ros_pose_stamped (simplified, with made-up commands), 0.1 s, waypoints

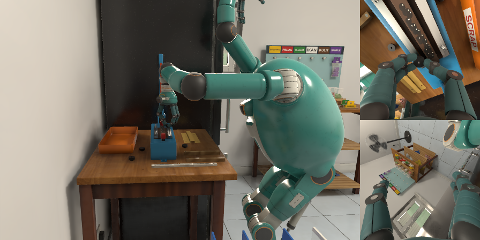R 120 -243 624, -49 -50 -71, 70 26 -66, 126, tips 0 -75 146, 12 74 147, -12 74 147. L 517 48 99, 0 0 -100, 90 -44 0, 13, tips 0 16 145, 12 -14 146, -12 -15 146. Base. Camera 386 1253 381, 6 -97 -21, -100 -7 1
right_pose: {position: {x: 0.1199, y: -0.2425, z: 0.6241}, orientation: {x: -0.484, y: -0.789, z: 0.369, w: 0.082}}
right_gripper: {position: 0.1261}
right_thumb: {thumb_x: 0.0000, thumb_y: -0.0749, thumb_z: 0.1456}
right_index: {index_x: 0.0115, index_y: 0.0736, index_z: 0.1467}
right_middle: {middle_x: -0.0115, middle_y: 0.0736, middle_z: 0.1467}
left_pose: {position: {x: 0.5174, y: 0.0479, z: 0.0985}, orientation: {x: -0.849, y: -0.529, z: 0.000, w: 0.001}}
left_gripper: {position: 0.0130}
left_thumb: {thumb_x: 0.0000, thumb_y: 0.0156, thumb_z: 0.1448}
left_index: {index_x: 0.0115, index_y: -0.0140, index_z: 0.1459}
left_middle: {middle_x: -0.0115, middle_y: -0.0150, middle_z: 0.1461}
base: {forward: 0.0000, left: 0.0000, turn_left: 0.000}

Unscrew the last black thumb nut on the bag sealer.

right_pose: {position: {x: 0.1197, y: -0.2426, z: 0.6242}, orientation: {x: -0.484, y: -0.789, z: 0.369, w: 0.082}}
left_pose: {position: {x: 0.5164, y: 0.0482, z: 0.0996}, orientation: {x: -0.594, y: -0.804, z: 0.000, w: 0.001}}
left_gripper: {position: 0.0000}
left_thumb: {thumb_x: 0.0000, thumb_y: -0.0024, thumb_z: 0.1368}
left_index: {index_x: 0.0115, index_y: -0.0008, index_z: 0.1407}
left_middle: {middle_x: -0.0115, middle_y: -0.0010, middle_z: 0.1402}
